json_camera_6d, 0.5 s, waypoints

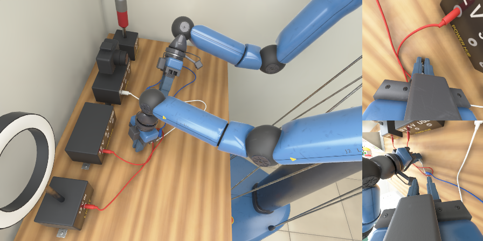R -64 -92 769, -31 93 19, -26 -28 93, 24. L -151 91 781, -31 64 70, -59 -71 39, 8. Base. Camera 731, 11 -55 -83
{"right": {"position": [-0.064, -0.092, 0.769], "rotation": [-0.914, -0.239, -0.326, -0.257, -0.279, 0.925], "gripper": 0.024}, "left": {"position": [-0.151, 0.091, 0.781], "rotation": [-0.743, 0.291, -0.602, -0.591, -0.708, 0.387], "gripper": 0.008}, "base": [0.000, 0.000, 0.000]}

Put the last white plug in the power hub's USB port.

{"right": {"position": [-0.063, -0.092, 0.768], "rotation": [-0.914, -0.239, -0.326, -0.257, -0.279, 0.925], "gripper": 0.024}, "left": {"position": [-0.158, 0.085, 0.774], "rotation": [-0.745, 0.290, -0.601, -0.586, -0.714, 0.383], "gripper": 0.000}, "base": [0.000, 0.000, 0.000]}
